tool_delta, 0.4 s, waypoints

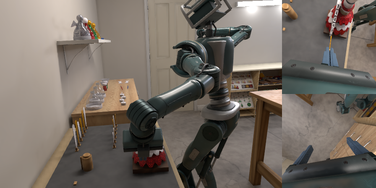R 460 170 1568, 0 100 0, -64 0 -77, 110. L -12 356 552, -3 87 49, 100 1 5, 1. Base. Camera 1306, -1 26 96, 100 5 0

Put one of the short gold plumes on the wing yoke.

R500500500 L502499506501501499499 B500500500
